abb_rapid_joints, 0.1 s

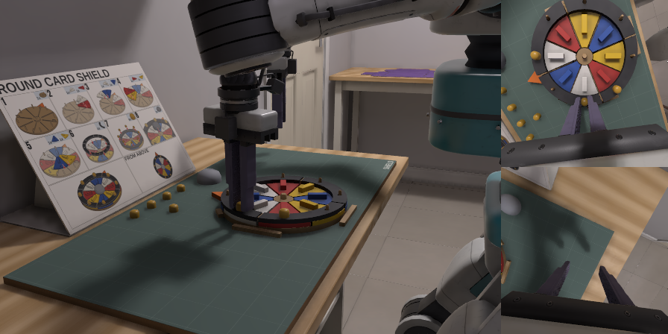R joints 95 43 -107 79 -84 78 19, 540 -291 104, -1 0 -100, 27 -96 0, 71. L joints 76 40 -91 106 -103 83 -38, 428 161 52, 0 0 -100, -97 25 0, 16. Torso joints 309. Base. Camera 66 874 359, 42 -86 -29, -90 -43 -2
T_ROB_R: MoveAbsJ [94.5,43.4,-106.6,79.0,-84.0,77.8,18.7], vmax, fine, tool0;
T_ROB_R: g_MoveTo 71.5;
T_ROB_L: MoveAbsJ [76.0,40.3,-91.5,106.0,-103.4,82.8,-37.6], vmax, fine, tool0;
T_ROB_L: g_MoveTo 16.1;
Set_torso [308.8];
Set_base [0.0,0.0,0.0];

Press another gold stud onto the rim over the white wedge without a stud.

T_ROB_L: MoveAbsJ [76.0,40.3,-91.5,106.0,-103.4,82.8,-37.5], vmax, fine, tool0;
T_ROB_L: g_MoveTo 27.1;
